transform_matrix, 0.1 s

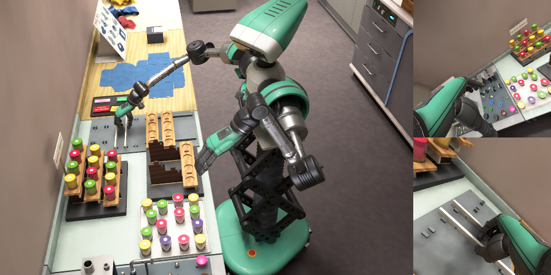R 612 -328 41, 0 -1 -100, 100 3 0, 15, tips 15 32 124, 21 62 126, 4 62 125, -12 63 122, -28 64 109. L 345 488 466, 0 0 -100, -100 0 0, 96, tips 15 12 123, 21 -106 124, 4 -106 125, -13 -107 122, -28 -104 102. Base. Camera 564 1362 1297, -16 -76 -63, -97 23 -2
right matrix: -0.033 0.999 0.000 0.612 0.999 0.033 -0.005 -0.328 -0.005 -0.001 -1.000 0.041; gripper: 0.015; thumb: 0.015 0.032 0.124; index: 0.021 0.062 0.126; middle: 0.004 0.062 0.125; ring: -0.012 0.063 0.122; little: -0.028 0.064 0.109
left matrix: -0.001 -1.000 0.002 0.345 -1.000 0.001 0.001 0.488 -0.001 -0.002 -1.000 0.466; gripper: 0.096; thumb: 0.015 0.012 0.123; index: 0.021 -0.106 0.124; middle: 0.004 -0.106 0.125; ring: -0.013 -0.107 0.122; little: -0.028 -0.104 0.102
base: 0.000 0.000 0.000

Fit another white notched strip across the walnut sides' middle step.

right matrix: -0.032 0.999 0.001 0.612 0.999 0.032 -0.005 -0.328 -0.005 0.000 -1.000 0.027; gripper: 0.006; thumb: 0.015 0.037 0.124; index: 0.021 0.056 0.126; middle: 0.004 0.057 0.125; ring: -0.012 0.058 0.122; little: -0.028 0.059 0.109
